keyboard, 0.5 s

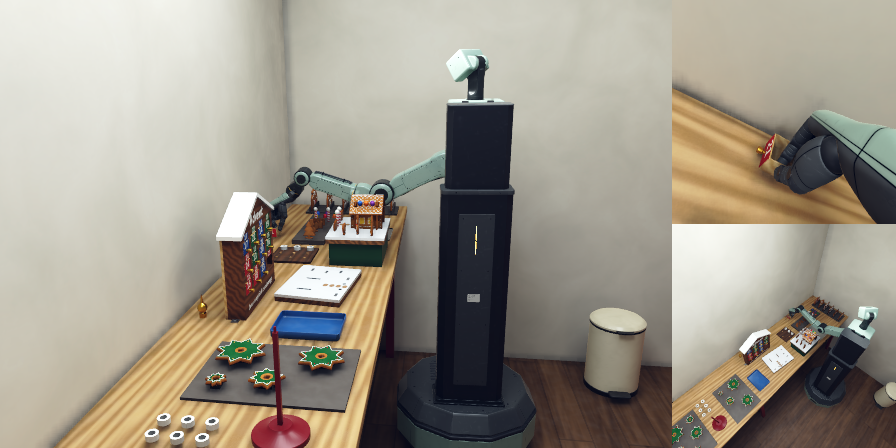R -272 715 2465, 0 100 0, -92 0 38, 0, tips 19 49 148, 22 65 150, 8 53 79, -13 49 71. Base. Camera 1611, -1 28 96, 100 2 0

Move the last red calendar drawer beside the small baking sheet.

> d25 r72 w8 q2 middle 0 1 -2 ring 0 2 -3
